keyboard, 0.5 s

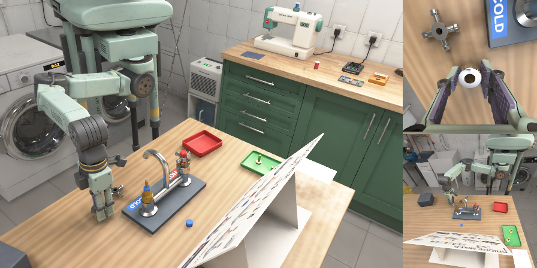R -236 653 583, -1 100 -1, 67 0 -74, 38. Base. Camera 681, 3 56 83, 100 -6 0

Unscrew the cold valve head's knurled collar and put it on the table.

> f5 z12
